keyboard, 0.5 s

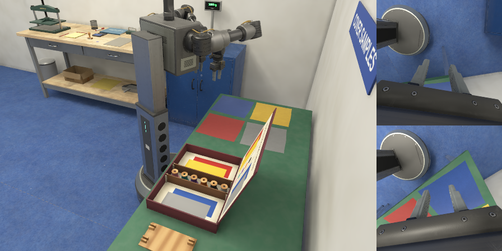R 205 770 1760, 0 100 0, 74 0 67, 41. L 78 770 1901, 0 100 0, 74 0 67, 43. Base. Camera 1752, 0 56 83, 100 0 0

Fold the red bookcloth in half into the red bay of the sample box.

L> r1 B 0 0 -17.9
